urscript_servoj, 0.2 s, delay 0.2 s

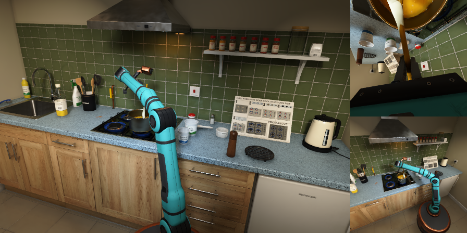R joints -71 10 70 -49 104 84, 432 562 294, 65 -36 -67, 43 90 -7, 13. Base. Camera -687 -525 720, 75 56 -36, 60 -80 3
servoj([-1.2334, 0.1708, 1.2283, -0.8561, 1.8083, 1.4667])
rq_move(225)
set_base([0.000, 0.000, 0.0000])

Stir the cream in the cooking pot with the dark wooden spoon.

servoj([-1.2293, 0.2313, 1.1473, -0.8418, 1.7391, 1.5709])
rq_move(255)
set_base([0.000, 0.000, -0.0001])
